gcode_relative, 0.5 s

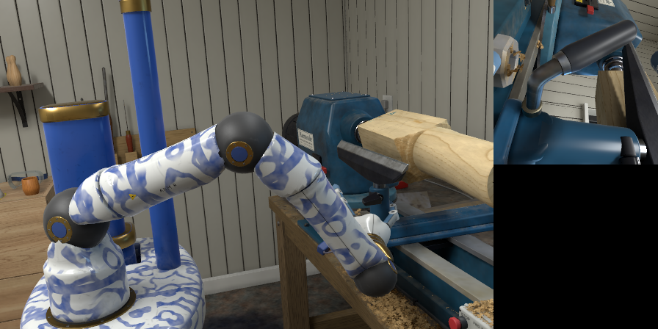R -6 581 983, -92 38 9, 19 23 95, 132, tips 0 -82 147, 71 41 147, -50 29 151. Camera 918 128 1348, -95 21 -23, 23 97 -8

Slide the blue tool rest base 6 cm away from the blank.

G91 G1 X-0.5 Y-21.7 Z-0.5 A0.0 B0.0 C0.0 S122.9
